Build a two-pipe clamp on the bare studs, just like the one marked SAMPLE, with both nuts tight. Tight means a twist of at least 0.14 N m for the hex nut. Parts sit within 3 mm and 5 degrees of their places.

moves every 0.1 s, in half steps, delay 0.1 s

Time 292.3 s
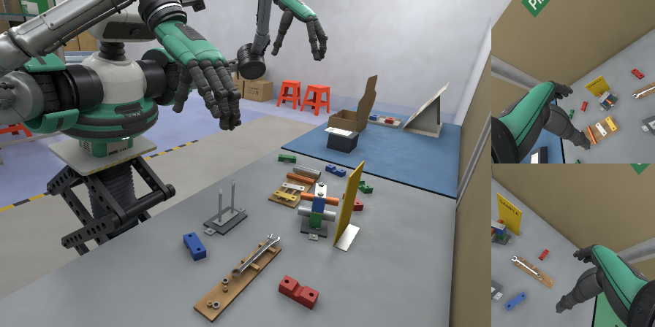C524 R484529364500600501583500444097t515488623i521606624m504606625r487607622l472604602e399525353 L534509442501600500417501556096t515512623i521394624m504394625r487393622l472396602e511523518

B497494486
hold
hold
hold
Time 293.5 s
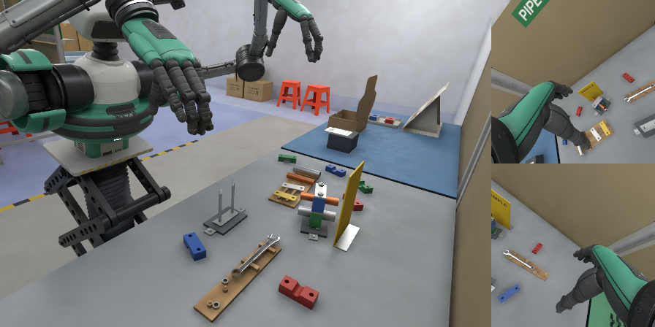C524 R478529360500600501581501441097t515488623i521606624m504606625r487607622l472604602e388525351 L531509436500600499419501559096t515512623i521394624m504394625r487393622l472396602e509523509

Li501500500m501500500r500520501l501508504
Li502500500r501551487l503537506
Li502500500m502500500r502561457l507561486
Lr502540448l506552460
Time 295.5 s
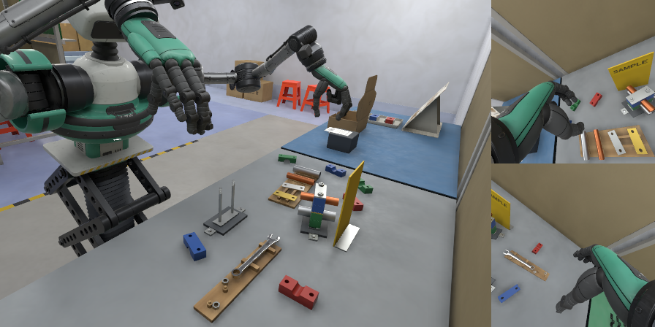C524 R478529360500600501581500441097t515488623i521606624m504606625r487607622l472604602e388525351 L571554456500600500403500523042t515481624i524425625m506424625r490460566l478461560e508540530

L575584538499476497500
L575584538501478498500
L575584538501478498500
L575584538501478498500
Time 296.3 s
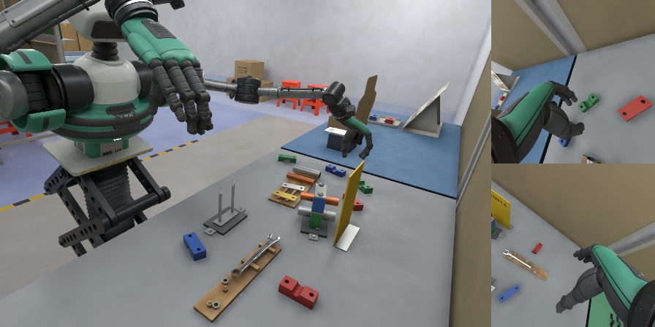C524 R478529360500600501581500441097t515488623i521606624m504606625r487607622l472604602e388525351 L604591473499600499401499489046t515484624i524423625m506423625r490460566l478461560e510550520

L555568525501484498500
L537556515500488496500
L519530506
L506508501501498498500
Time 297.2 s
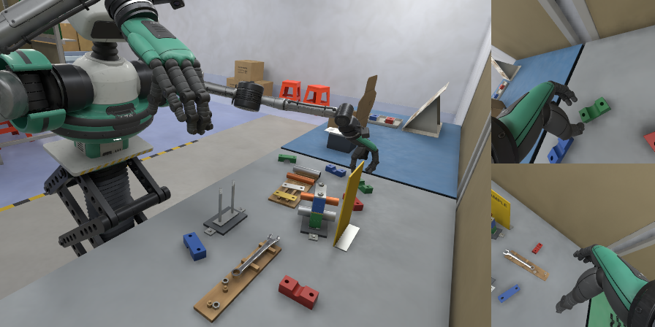C524 R478529360500600501581500441097t515488623i521606624m504606625r487607622l472604602e388525351 L613603478500600500402500480046t515484624i524423625m506423625r490460566l478461560e510551506

L498540495497502501500
L500546496
L501538498
L498522499
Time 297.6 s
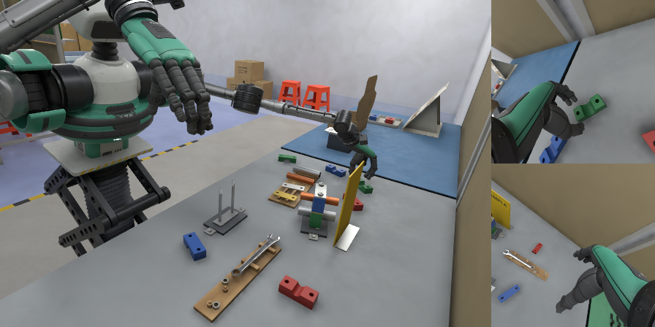C524 R478529360500600501581501441097t515488623i521606624m504606625r487607622l472604602e388525351 L613611477500600499402500481046t515484624i524423625m506423625r490460566l478461560e509553500

hold
hold
hold
hold
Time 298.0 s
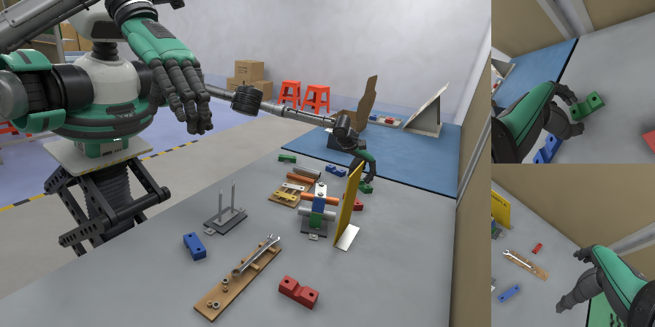C524 R478529360500600501581500441097t515488623i521606624m504606625r487607622l472604602e388525351 L613613477500600499402500481046t515484624i524423625m506423625r490460566l478461560e509554501

hold
L501498498
hold
hold
hold
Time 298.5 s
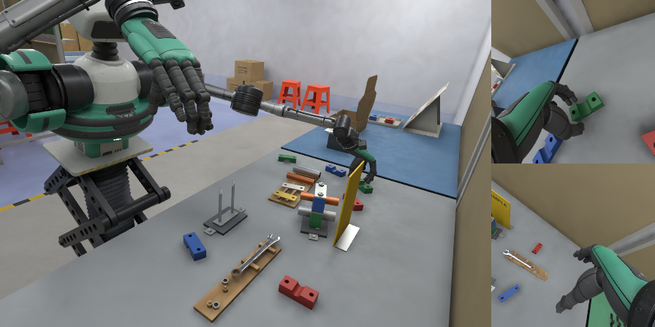C524 R478529360500600501581500441097t515488623i521606624m504606625r487607622l472604602e388525351 L613613477500600499402500481046t515484624i524423625m506423625r490460566l478461560e509553499

Lt500497500i500503500m500503500
Lt500495500i500505500m500505500
Li500505500m500505500
Lt500496500i500505500m500505500
Lt500496500i500505500m500505500
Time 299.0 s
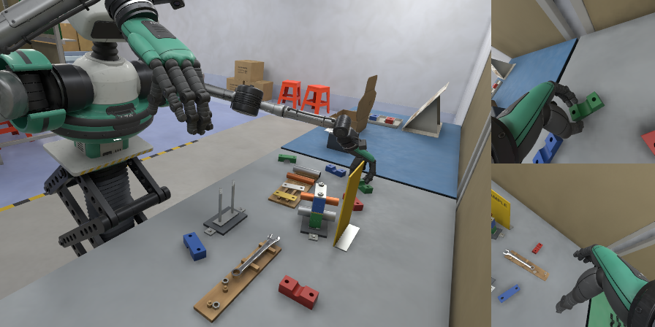C524 R478529360500600501581500441097t515488623i521606624m504606625r487607622l472604602e388525351 L613613477500600499402500481035t515479624i524429625m506429625r490460566l478461560e509553499

Lt500496500i500505500m500505500
Lt500496500i500505500m500505500
Lt500496500i500505500m500505500
Lt500499500i500501500m500501500
Lt500491498i499503499m500503498r500499499l501500499
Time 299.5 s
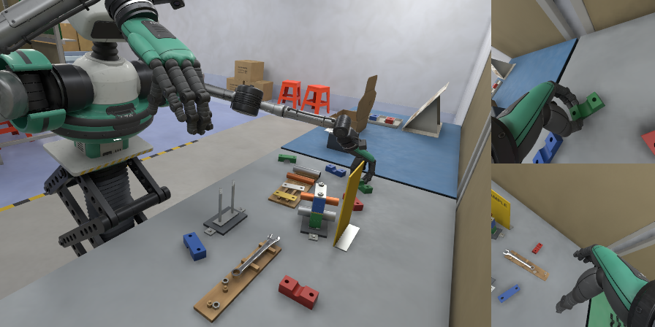C524 R478529360500600501581500441097t515488623i521606624m504606625r487607622l472604602e388525351 L613613477500600499402500481027t515476625i524434626m506434626r490460566l478461560e509553499

Lt501484496i499506498m500506497r500500497l501500497
Lt501480494i499509497m500508496
L500494500m500508497r500500497l501500497
L498476499i499510498m500509497r500500497
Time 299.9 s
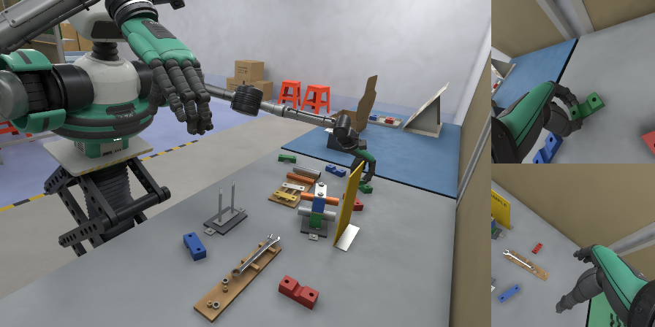C524 R478529360500600501581501441097t515488623i521606624m504606625r487607622l472604602e388525351 L613613477500600499402500481025t515474624i524434625m506434625r490460563l479461556e509553500

L493460497t502482495r500500497l500500498
L474458488500504500500m499510497r500500497l500500498e506498575
L455464478500510500500
L431470469500516500500i498510497r500499497l500499498
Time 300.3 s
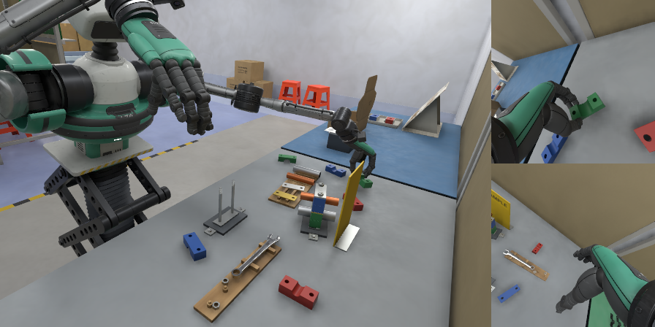C524 R478529360500600501581501441097t515488623i521606624m504606625r487607622l472604602e388525351 L610605475501600499401500483025t515474624i524434626m506434625r491460560l479461554e510553509

L410472457499520502500
L396472449499522502500
L394472448499522502500t502481495r499499499l500499499
L394472448499522502500
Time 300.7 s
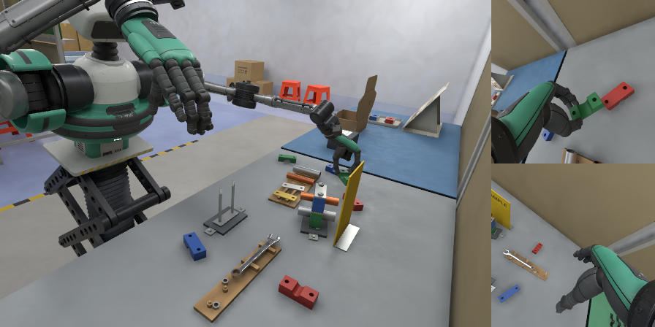C524 R478529360500600501581501441097t515488623i521606624m504606625r487607622l472604602e388525351 L590599465501600499400501498025t515474624i523434626m506435625r491459557l479460552e508554527

L395472446499522502500e493488530
L395474446501522503500m500509497r500498499l500499499
L397472447501522503500
L397472447498524504500
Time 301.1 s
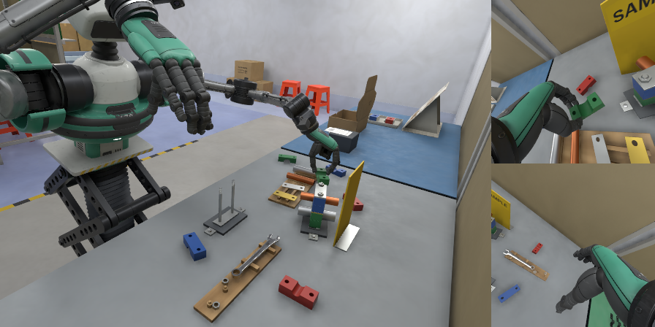C524 R478529360500600501581501441097t515488623i521606624m504606625r487607622l472604602e388525351 L567594454501600500401501514025t515474624i523434626m506435625r490458556l478458551e506552535

L397472447498524504500
L394474448499522502500
L395472446499522502500e507496484
L395472446499522502500e510494474
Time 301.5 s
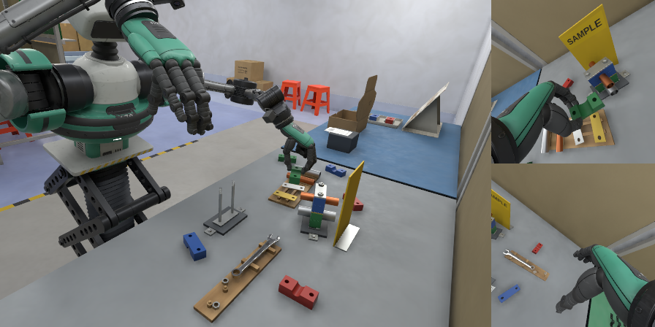C524 R478529360500600501581501441097t515488623i521606624m504606625r487607622l472604602e388525351 L542588441500600499405500532025t515474624i523434626m506435625r490457556l478458551e506552534

L396472444500522500500e511498466
L397472447500524500500
L397472447501524503500
L396472449501522503500
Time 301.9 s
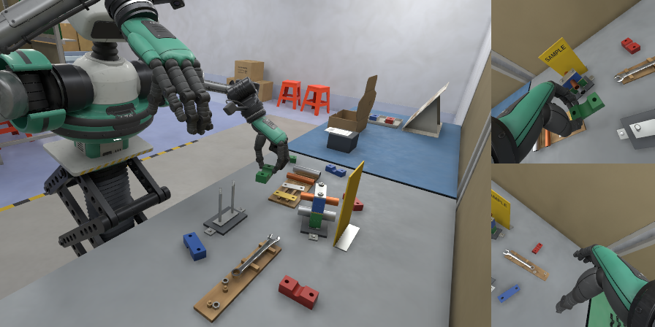C524 R478529360500600501581500441097t515488623i521606624m504606625r487607622l472604602e388525351 L519582429500600499412500548025t515474624i523434626m506435625r490457556l478458551e508552525

L398472449499520502500
L418488458499518502500e506500448
L443508470500512500500e502502466
L470514484500506500500
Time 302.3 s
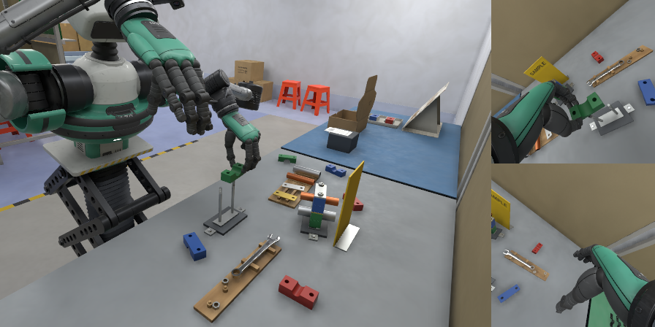C524 R478529359500600501581501441097t515488623i521606624m504606625r487607622l472604602e388525351 L502579421499600499419500558025t515474624i523434626m506435625r490457556l478458551e510553516

L489506495
L499502502499502502500
hold
hold
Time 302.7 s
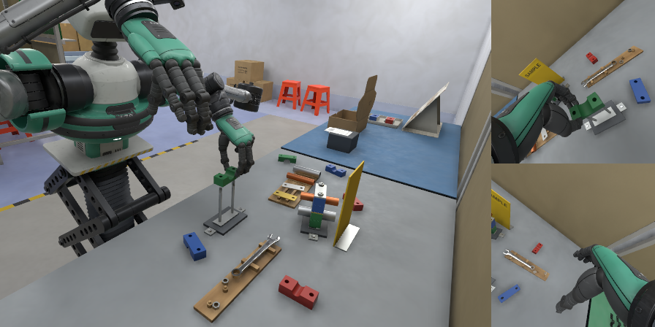C524 R478529360500600501581501441097t515488623i521606624m504606625r487607622l472604602e388525351 L500581420499600499420500560025t515474624i523434626m506435625r490457556l478458551e510553514

L500508500498502499500
L501516498499504497500
L500518500499504497500
L500512500
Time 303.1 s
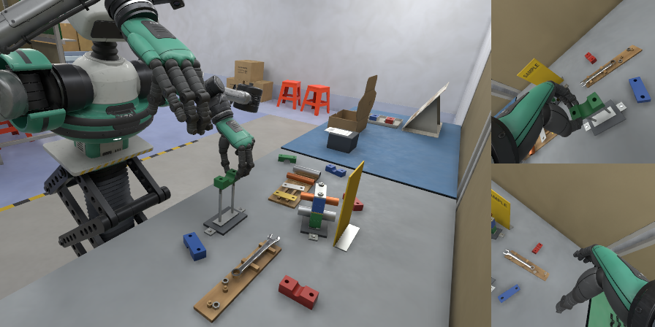C524 R478529360500600501581500441097t515488623i521606624m504606625r487607622l472604602e388525351 L500583420500600499421501562025t515474624i523434626m506435625r490457556l478458551e509554515

L500510500
L500510500
hold
hold
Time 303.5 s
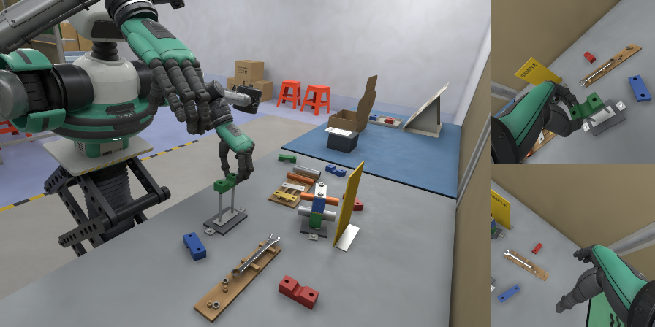C524 R478529360500600501581500441097t515488623i521606624m504606625r487607622l472604602e388525351 L500585420500600498421501562025t515474624i523434626m506435625r490457556l478458551e509555515

hold
L500506500
L500514500
L500518500
L500516500
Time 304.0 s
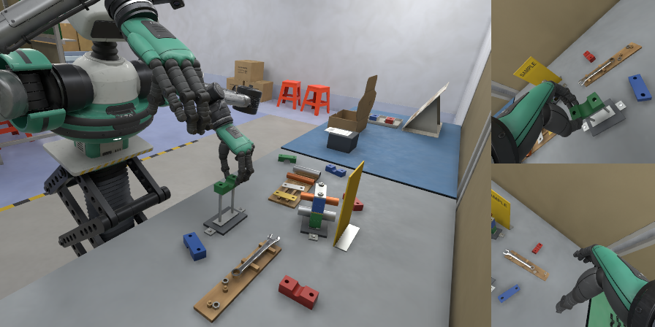C524 R478529360500600501581500441097t515488623i521606624m504606625r487607622l472604602e388525351 L500587420500600498421501562025t516474624i523434626m506435625r490457556l478458551e509556516

L499510502
hold
hold
hold
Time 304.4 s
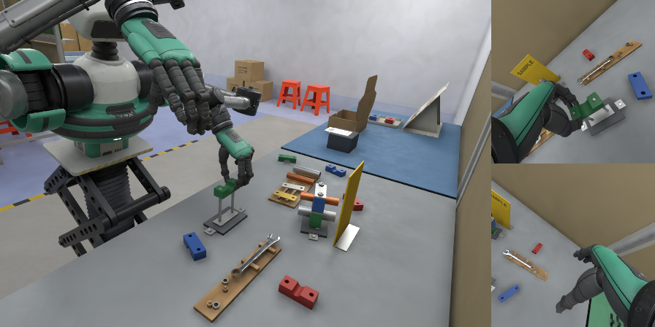C524 R478529360500600501581500441097t515488623i521606624m504606625r487607622l472604602e388525351 L500589420500600498421501562025t516474624i523434626m506435625r490457556l478458551e509557516

L499510497509500495500
L497522497516500490500
L497536497511500490500
L500546500
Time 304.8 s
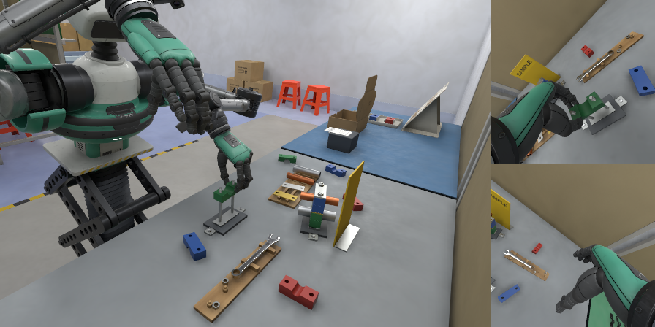C524 R478529360500600501581500441097t515488623i521606624m504606625r487607622l472604602e388525351 L500593419505600505421501562025t515474624i523434626m506435625r490457556l478458551e509557513

L499552502
L500552500e497514507
L500546500499500502500
L501538503496500505500
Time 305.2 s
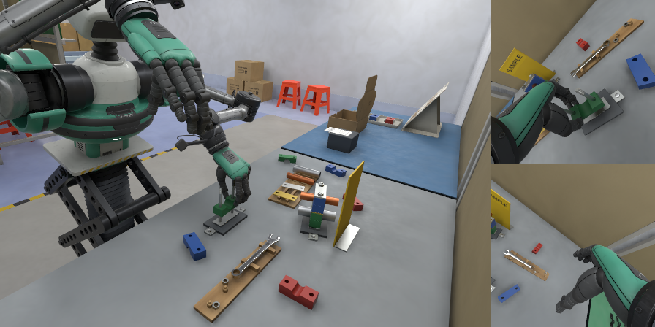C524 R478529360500600501581500441097t515488623i521606624m504606625r487607622l472604602e388525351 L500605419506600506421501562025t516474624i523435626m506435626r490457556l478458551e507562513

L501530503490500507500
L501522503488500508500
hold
hold
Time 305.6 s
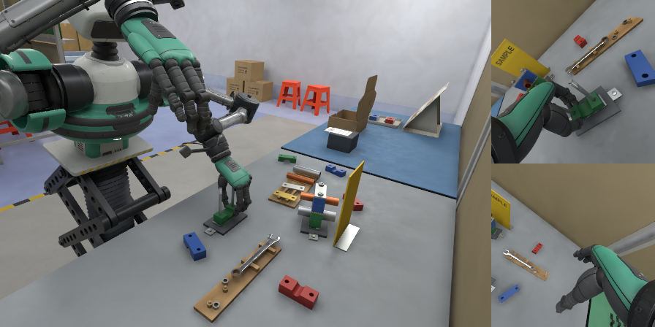C524 R478529360500600501581500441097t515488623i521606624m504606625r487607622l472604602e388525351 L500610420501600499421502562025t516474624i523434626m506435625r490457556l478458551e506564518

hold
hold
Lt501481495i500509497
Lt500490498i500505499m500505498
Lt501500500i499500500m500501500
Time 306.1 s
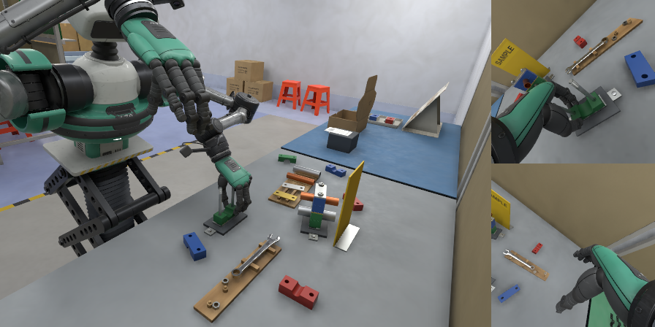C524 R478529360500600501581500441097t515488623i521606624m504606625r487607622l472604602e388525351 L500610419501600499421502562025t515474624i524434625m506435625r490457556l478458551e506564518

Lt500501500i499499500m500499500
Lt500501500i499498500m500498500
Lt500501500i500498500m500498500
Lt500502500i500497500m500497500
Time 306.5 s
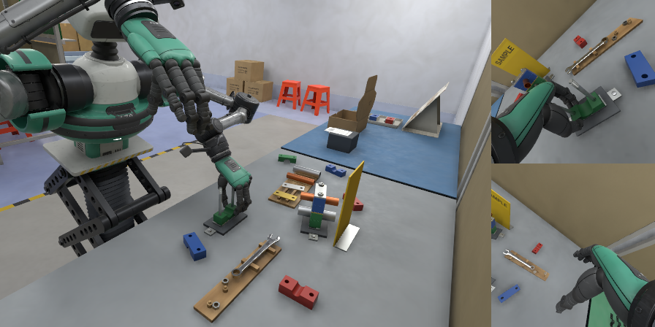C524 R478529360500600501581500441097t515488623i521606624m504606625r487607622l472604602e388525351 L500610419501600499421501562029t516477625i523432626m507433626r490457556l478458551e506564518

Lt500508500i500492500m500491500r500501504l501502502
Lt500507500i500491500m500491500l500501503
Lr500503504l500502506
Li501498500r500501505l500501504
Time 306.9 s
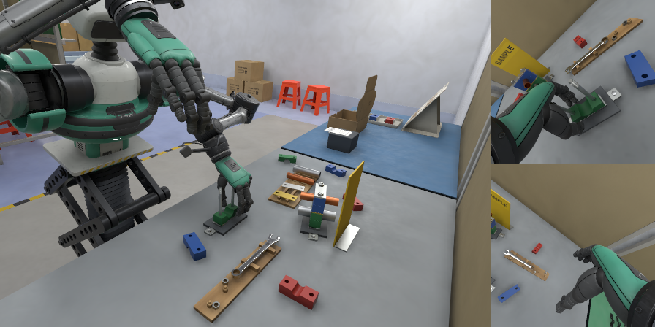C524 R478529360500600501581500441097t515488623i521606624m504606625r487607622l472604602e388525351 L500610419501600499421501562045t515484625i523423626m507423626r490459560l478460554e506564518

Lr500501505
Lr500500504l501500502
hold
Ll500500502
L499482502r500500501
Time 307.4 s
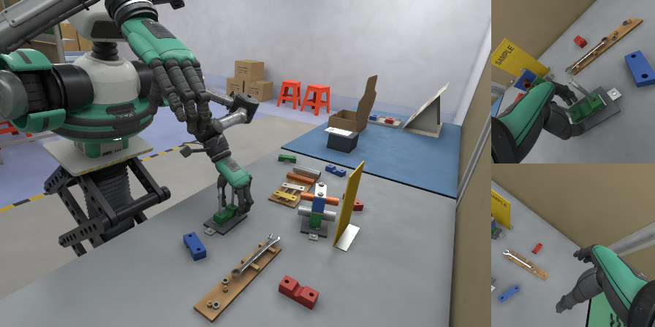C524 R478529360500600501581500441097t515488623i521606624m504606625r487607622l472604602e388525351 L500610419501600499421501562046t515484625i524423626m507423626r490460565l479461558e506564518

L500450500l500500501
L500420500
L500406500e513462491
L500410500e513460491
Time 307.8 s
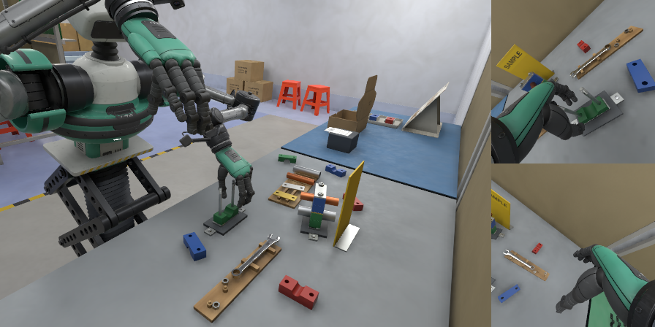C524 R478529360500600501581500441097t515488623i521606624m504606625r487607622l472604602e388525351 L500598420501600499421502562047t515484625i524423626m507423626r490460566l478461559e508559516

L500424500
L500450500
L500478500
hold
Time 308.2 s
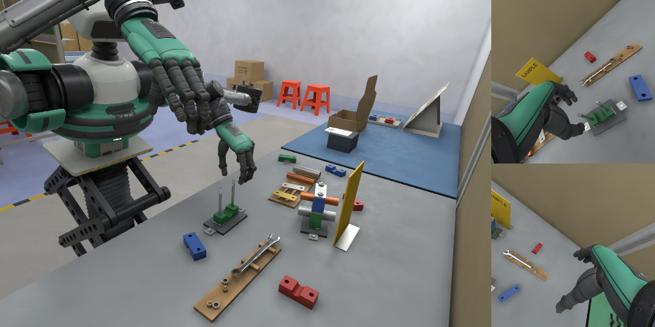C524 R478529360500600501581500441097t515488623i521606624m504606625r487607622l472604602e388525351 L500584420501600499421502562047t515484625i524423626m507423626r490460566l478461559e509554515

L500500500499500502500
hold
hold
L518504523500484500500t500498500i500502500m500502500
